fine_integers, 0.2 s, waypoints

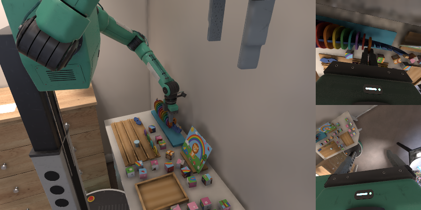R 420 -551 800, 0 0 -100, 0 -100 0, 110. L 472 242 120, 0 0 -100, 25 -97 0, 5. Base. Camera 292 -847 889, 8 85 -52, 99 -11 -2
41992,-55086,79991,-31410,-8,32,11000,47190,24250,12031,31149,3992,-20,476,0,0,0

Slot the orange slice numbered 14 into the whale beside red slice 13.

42011,-55083,79989,-31406,-7,46,11000,47138,24288,11046,31138,3982,-28,0,-1,-1,1
